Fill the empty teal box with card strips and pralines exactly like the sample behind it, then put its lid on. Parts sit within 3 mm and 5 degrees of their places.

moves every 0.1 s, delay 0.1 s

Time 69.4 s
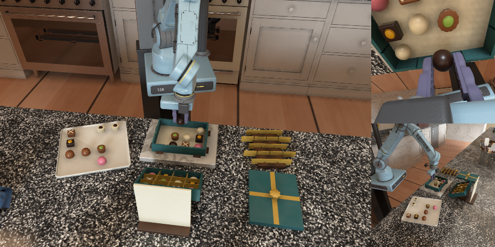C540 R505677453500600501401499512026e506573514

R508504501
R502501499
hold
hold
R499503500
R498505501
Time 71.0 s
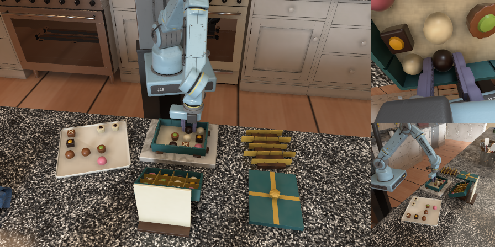C540 R510687453500600502401499514028e510578510

hold
hold
hold
R501498500
R501495500
R500487500
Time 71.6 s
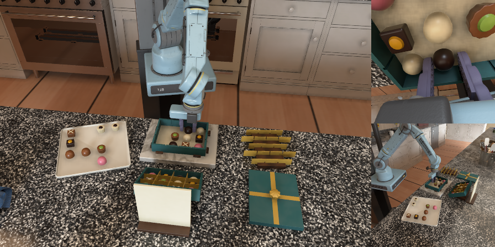C540 R510687453500600501401500514032e510578510

R496479499
R480478498500498500500
R461483496501496500500
R450489494501495500500
R447495494500495500500
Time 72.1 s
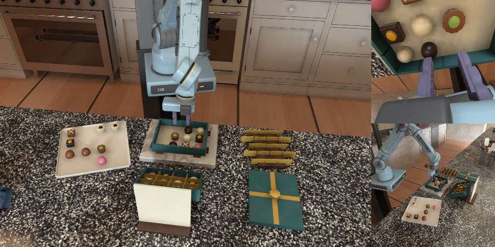C540 R501678452500600501401500511032e504573513

R448499494500495500500
R447500493500495500500
R446500494500495500500
R447500495500496500500
R448500494500496500500
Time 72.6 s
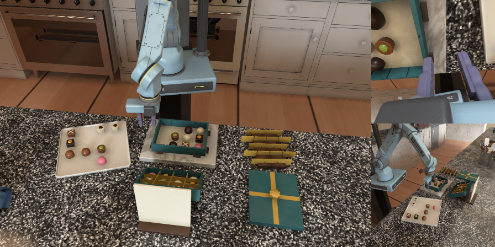C540 R469677449500600501400500500032e484574509

R447500494500495500500
R446500494500495500500
R447500494499495500500
R448500494499496501500
R447500494500496501500e473513492
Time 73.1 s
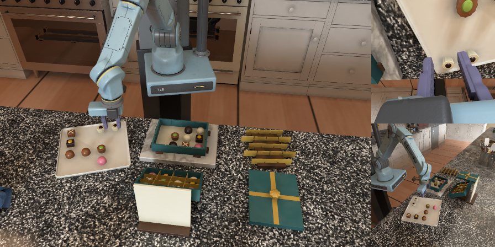C540 R441677446500600501400500491032e468579505

R447501494500495500500e472516491
R448503494500495500500
R453511495500495500500
R461519496500495500500
R474521497
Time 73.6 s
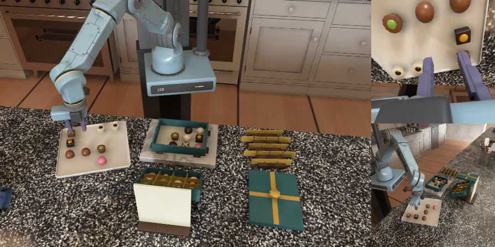C540 R413680443500600501402500482032e452590501

R487516499499498500500
R497507500
R499502500
hold
hold
